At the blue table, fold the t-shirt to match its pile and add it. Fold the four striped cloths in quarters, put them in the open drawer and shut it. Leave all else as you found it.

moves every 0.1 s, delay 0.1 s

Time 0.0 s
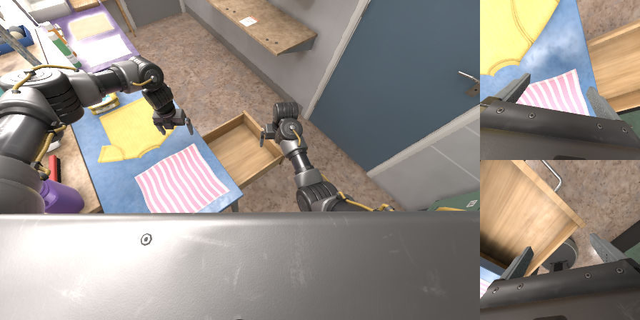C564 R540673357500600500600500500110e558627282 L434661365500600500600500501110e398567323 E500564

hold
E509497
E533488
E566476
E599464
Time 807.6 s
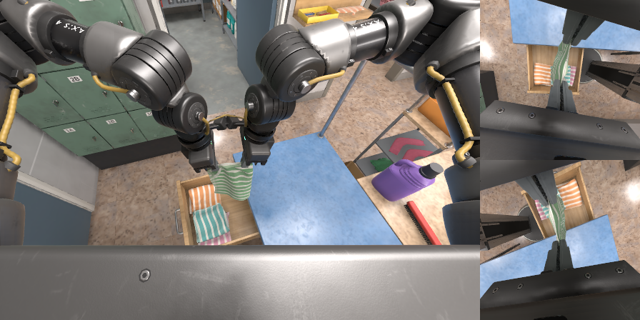C558 R504607316480598497486500599002e575525330 L484607313517598502513500401003e416523328 E500558

B500500551
B500500543
B500500534
R502500500 B500500526
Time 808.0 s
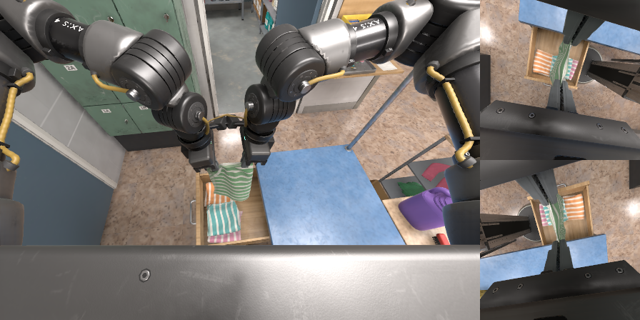C558 R504607316481598498486500599002e576525330 L484607313517598502513500401003e416522328 E500558

L501500500 B500500515
R502500500 L502500500
hold
hold
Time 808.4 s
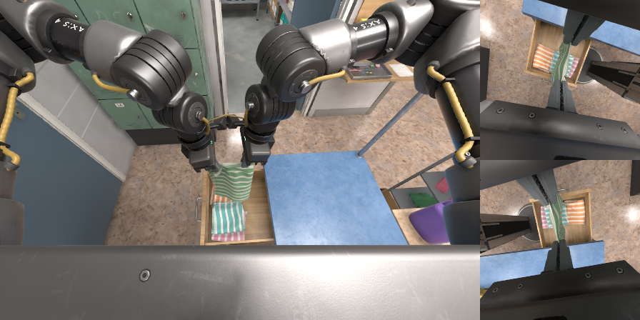C558 R504607316481598498486500599002e576525330 L484607313517598502513500401003e417522328 E500558

hold
hold
hold
hold
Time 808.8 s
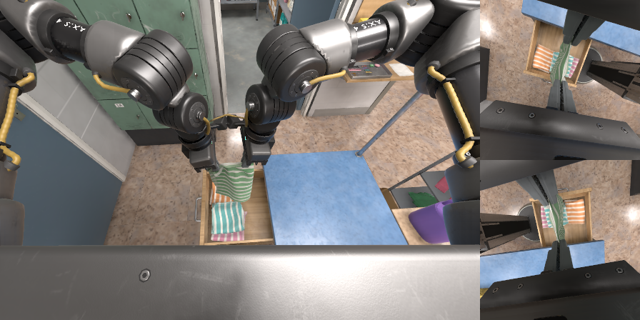C558 R504607316480598498486500599002e575525330 L484607313517599502513500401003e416522328 E500558

hold
hold
hold
hold
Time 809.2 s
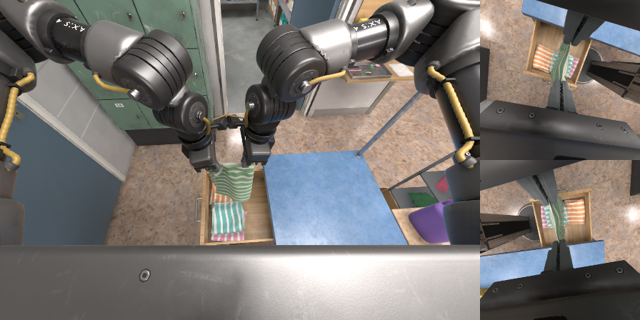C558 R504607316480598498486500599002e576525330 L484607313517598502513500401003e416522328 E500558

hold
hold
hold
hold
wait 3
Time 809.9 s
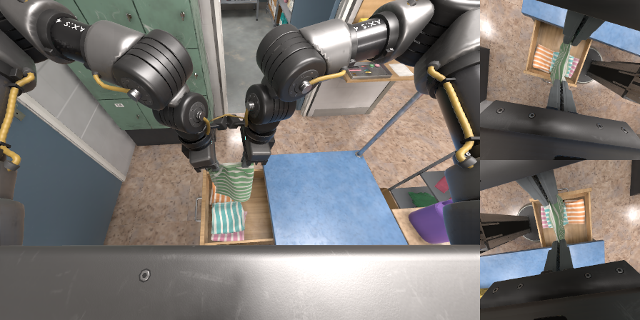C558 R504607316480598498486500599002e576525330 L484607313517598502513500401003e416522328 E500558

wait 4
R500504500e500504500 L500504500e500504500
R500511500e500512500 L500511500e500511500
R500520500e500520500 L500520500e500520500
R500525500e500525500 L500525500e500525501
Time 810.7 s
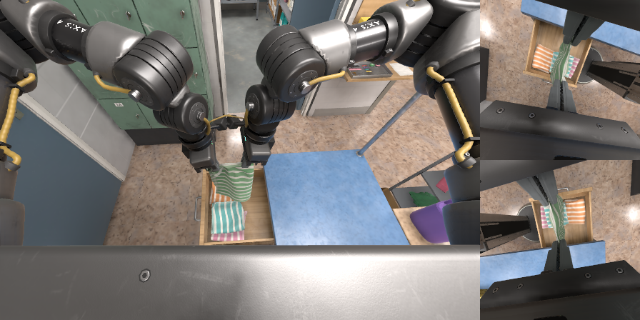C558 R504607316480598498486500599002e576524330 L484607313517598502513500401003e416522328 E500558

R500529500e500528501 L500529500e501528501
R500527500e500526501 L500527500e500526501
R500523500e500522500 L500522500e500522500
R500520499e501520500 L500519500e499520500
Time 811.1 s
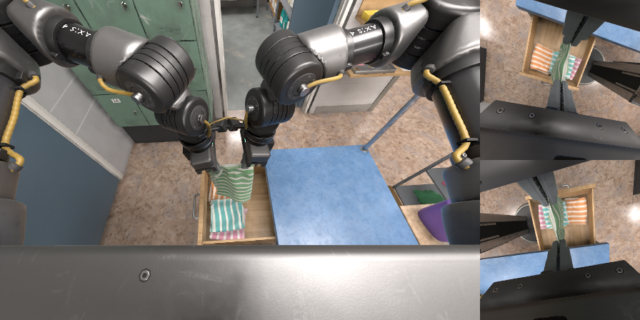C558 R504609316480598498486500599002e575525330 L484609313517598502513500401003e417523328 E500558

R501517499e501518499 L500516499e499518499
R501509500e501511499 L500510500e500511498
Re501503499 L500503500
R500500500
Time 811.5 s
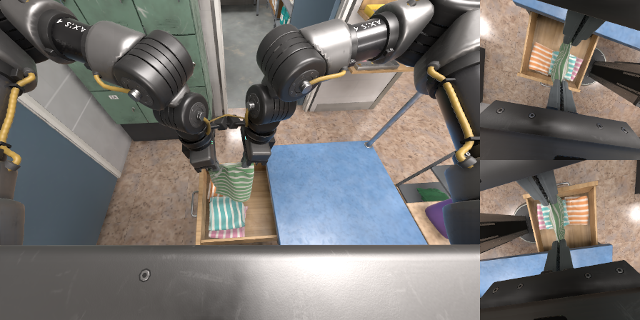C558 R504607316480598498486500599002e576525330 L484607313517598502513500401003e417522328 E500558

hold
hold
hold
R500500500
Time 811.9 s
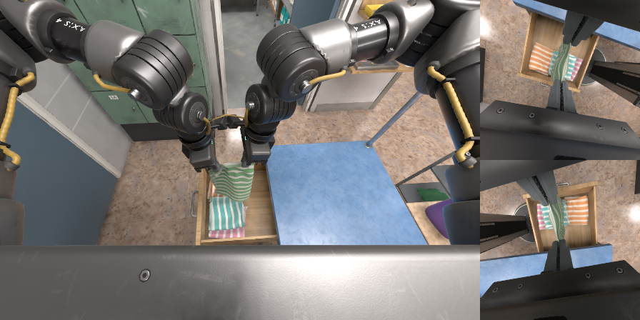C558 R504607316480598498486500599002e576525330 L484607313517598502513500401003e417522328 E500558

hold
hold
hold
hold
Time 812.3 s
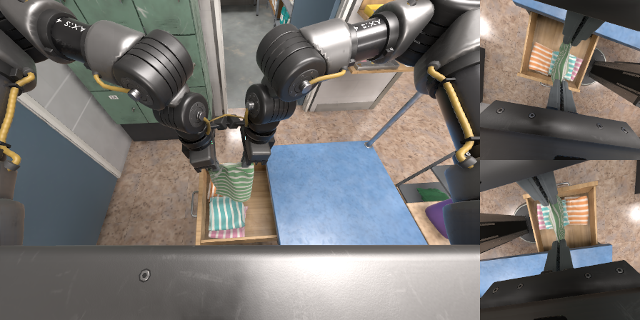C558 R504607316480598498486500599002e576525330 L484607313517598502513500401003e417522328 E500558

hold
hold
hold
hold
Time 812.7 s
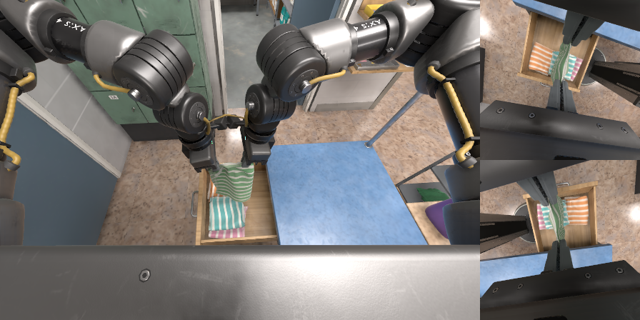C558 R504607316480598498486500599002e576525330 L484607313517598502513500401003e417522328 E500558

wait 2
R499500502 L499500502
R498500504 L497500504
R497501506500501500500 L496500507
R496501508 L495501509500501500500
R494501510500501500500 L494501511
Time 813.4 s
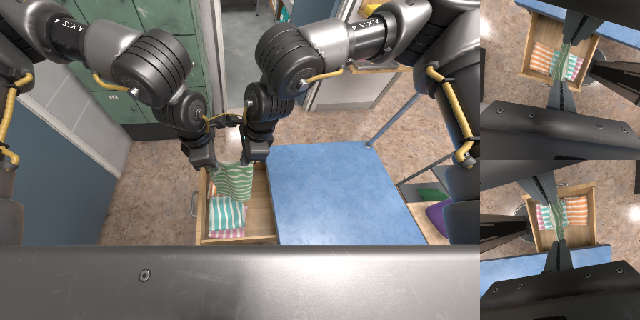C558 R504607318480598498487500599002e575525330 L484607315517598502513500401003e415523328 E500558

R494501511500501500500 L493501513500501500500
R494502513 L493501515500501500500
R493502515500501500500 L493502516
R493503516500502500500 L493503517500501500500
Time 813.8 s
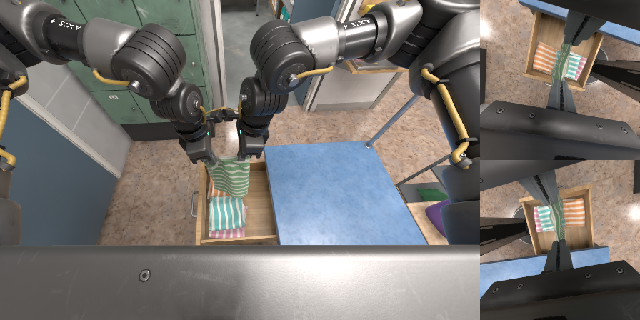C558 R501608322480598498488500599002e574526331 L481607320517598502511500401003e411524327 E500558

R493503516 L492504517500502500500
R493504517500502500500 L493504518
R494504518500502500500 L494504519501502500500
R495505518500502500500 L495504520
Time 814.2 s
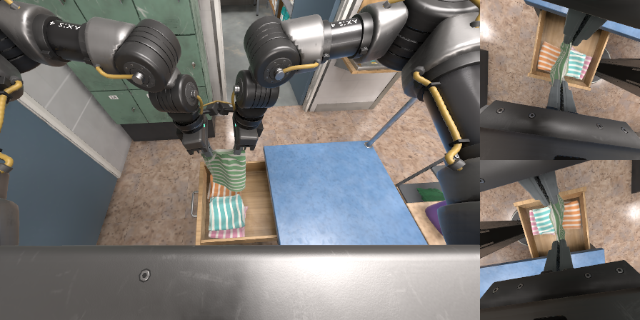C558 R498609329480598498490500600002e571527331 L478609327517598501509499400003e407526326 E500558

R496505518501502500500 L496504520500502500500
R498505518 L498505519500501500500
R499505518 L499506517
R499506518500500500500 L499506517
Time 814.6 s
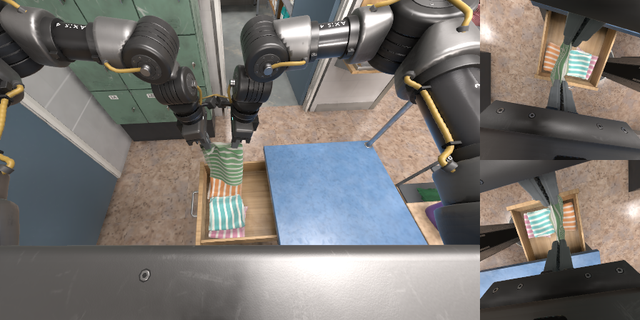C558 R496611336480598499493500600002e569529331 L476611335517598501507500400003e406528326 E500558

R499507517 L499506517
R499507516 L499507516
R499507514e496502500 L499507515e503503502
R499507513e495501500 L499507513e502500501
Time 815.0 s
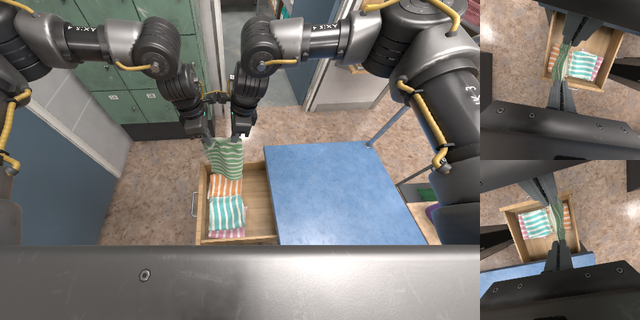C558 R496614344480598499493500600002e568531332 L476614342517598501507500400003e407530327 E500558

R499506512 L499507512e502501501
R500506511 L499506510e501503501
R500506509 L499505509e501504501
R500506508 L500505508
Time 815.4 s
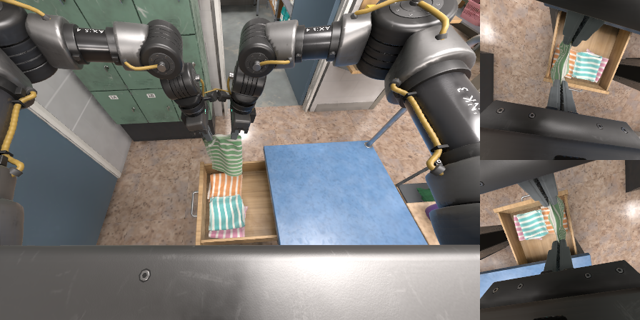C558 R496616349480598499493500600002e566532332 L476617347517598501507500400003e408531328 E500558

R500504507 L500505507
R500503505 L500503505
R499503503 L499502503
hold
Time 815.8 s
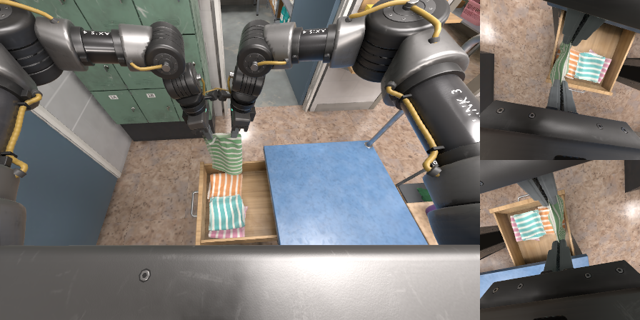C558 R495618352480598499493500600002e565533332 L475618350517598501507500400003e409532328 E500558

L500500501
hold
hold
hold
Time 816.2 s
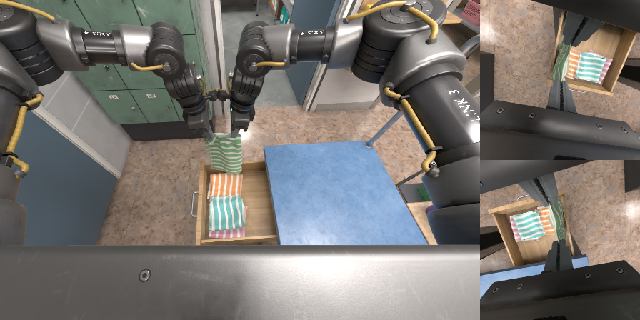C558 R495619352480598499493500600002e564534332 L475619351517598501507500400003e409533328 E500558

hold
hold
hold
hold
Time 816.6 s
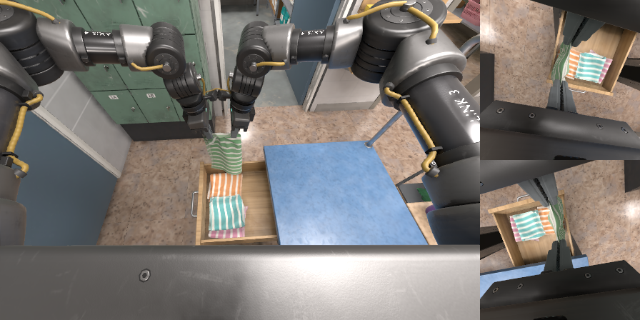C558 R495619352480598499493500600002e564534332 L475619351517598501507500400003e409533328 E500558

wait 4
R501502500 L500502500
R501504501 L500505500
R500507501 L500507501
R500508501 L500507501
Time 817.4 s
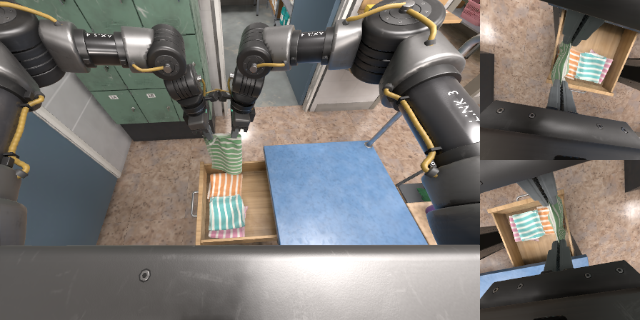C558 R495620353480598499493500600002e564534332 L475620351517598501507500400003e409533328 E500558

R500508500 L500508500
R501508501 L500508500
R501509500 L500509500
R500510500 L500509500
